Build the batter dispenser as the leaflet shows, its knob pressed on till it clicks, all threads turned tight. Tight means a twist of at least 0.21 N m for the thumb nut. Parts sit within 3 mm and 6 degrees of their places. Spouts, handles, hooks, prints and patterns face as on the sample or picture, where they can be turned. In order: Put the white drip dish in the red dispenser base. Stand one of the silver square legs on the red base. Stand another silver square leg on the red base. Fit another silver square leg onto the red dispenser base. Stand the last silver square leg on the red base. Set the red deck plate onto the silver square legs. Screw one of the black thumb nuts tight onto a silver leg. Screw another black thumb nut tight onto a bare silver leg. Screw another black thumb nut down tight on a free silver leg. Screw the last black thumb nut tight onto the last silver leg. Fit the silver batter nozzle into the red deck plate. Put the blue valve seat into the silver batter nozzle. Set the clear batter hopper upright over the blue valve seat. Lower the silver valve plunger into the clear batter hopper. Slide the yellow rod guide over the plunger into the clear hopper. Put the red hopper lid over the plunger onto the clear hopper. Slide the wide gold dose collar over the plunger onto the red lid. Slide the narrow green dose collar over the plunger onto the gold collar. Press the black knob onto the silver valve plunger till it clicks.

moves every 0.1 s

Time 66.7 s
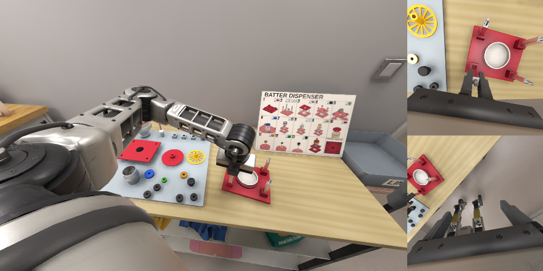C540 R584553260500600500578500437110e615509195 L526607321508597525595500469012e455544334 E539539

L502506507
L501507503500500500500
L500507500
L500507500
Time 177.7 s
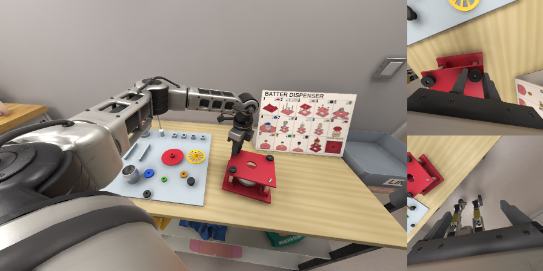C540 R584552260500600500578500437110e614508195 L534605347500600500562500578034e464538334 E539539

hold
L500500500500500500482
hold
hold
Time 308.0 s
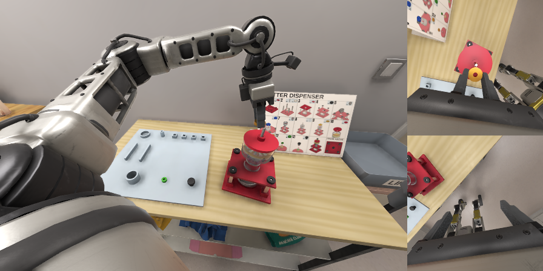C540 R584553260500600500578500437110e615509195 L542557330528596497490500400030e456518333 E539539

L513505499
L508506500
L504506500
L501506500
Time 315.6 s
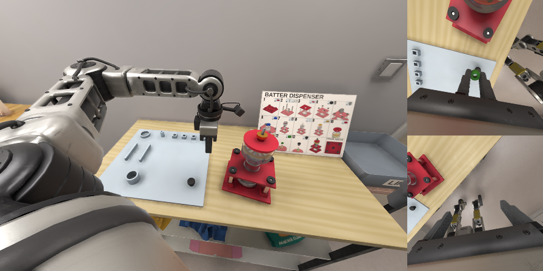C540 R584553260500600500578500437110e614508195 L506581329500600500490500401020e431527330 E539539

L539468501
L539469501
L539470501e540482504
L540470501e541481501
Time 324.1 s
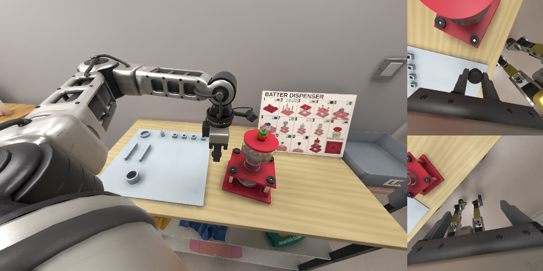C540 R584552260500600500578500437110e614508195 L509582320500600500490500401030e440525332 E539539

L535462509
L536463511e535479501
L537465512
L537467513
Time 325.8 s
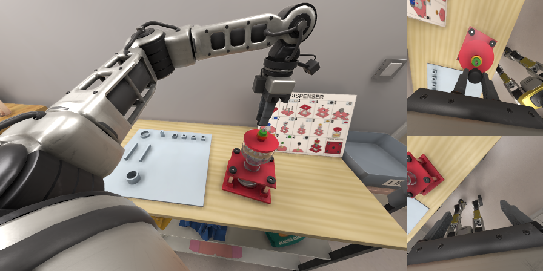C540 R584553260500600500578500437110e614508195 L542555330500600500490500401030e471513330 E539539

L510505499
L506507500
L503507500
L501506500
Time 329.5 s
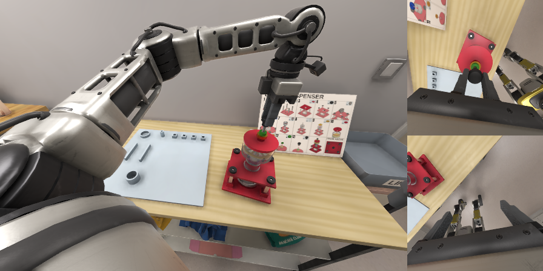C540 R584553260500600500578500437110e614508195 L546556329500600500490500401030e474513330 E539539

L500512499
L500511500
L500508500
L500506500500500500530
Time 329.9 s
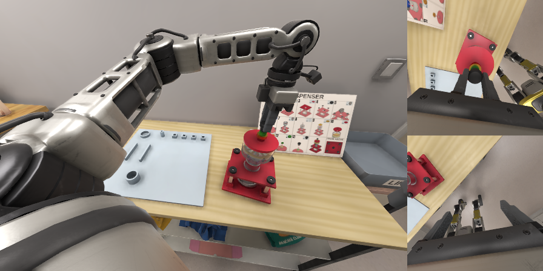C540 R584553260500600500578500437110e614508195 L546561329500600500490500401030e474515331 E539539

hold
L500502500
hold
L500499500
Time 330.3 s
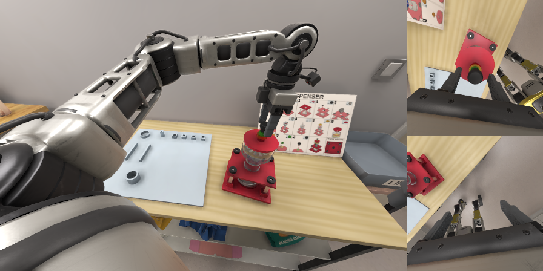C540 R584553260500600500578500437110e614508195 L546562329500600500490500401060e474516331 E539539

L500492500
L499485499
L496480496
L490479492e492486498
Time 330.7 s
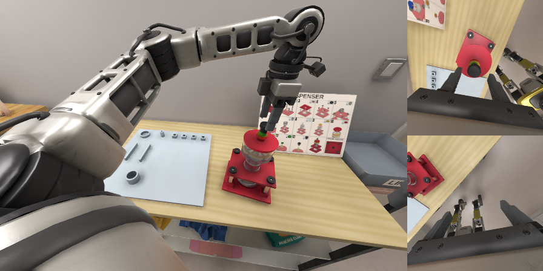C540 R584553260500600500578500437110e614508195 L544555328500600500490500401060e474513330 E539539

L478485483
L467492475
L462497471
L461499469
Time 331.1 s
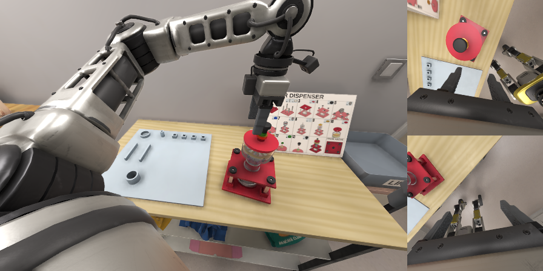C540 R584553260500600500578500437110e614508195 L530551317501600501490501401060e462510331 E539539

L462500470
L465501473
L476501481
L487500490
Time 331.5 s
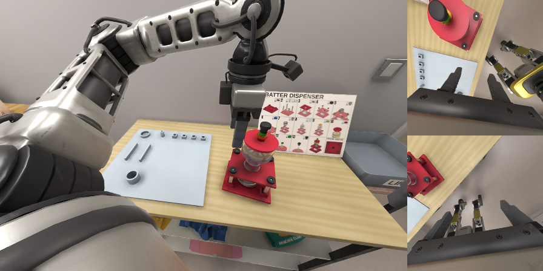C540 R584553260500600500578500437110e614508195 L518551307501600501490501401060e451511331 E539539

L495500495
L497500497
hold
hold
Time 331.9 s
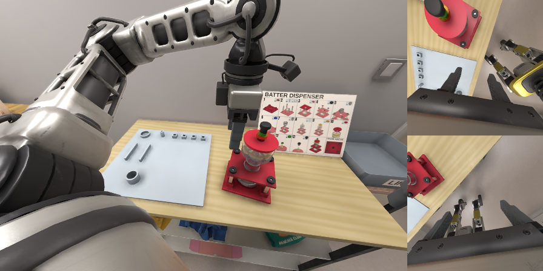C540 R584553260500600500578500437110e614508195 L516551306500600500490500401060e450511331 E539539

hold
hold
hold
hold
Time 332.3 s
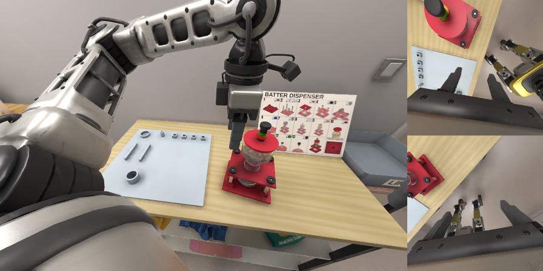C540 R584553260500600500578500437110e614508195 L516551306500600500490500401060e450511331 E539539

hold
hold
hold
hold
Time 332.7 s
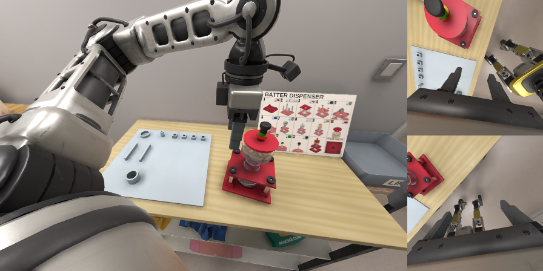C540 R584553260500600500578500437110e614508195 L516551306500600500490500401060e450511331 E539539

done
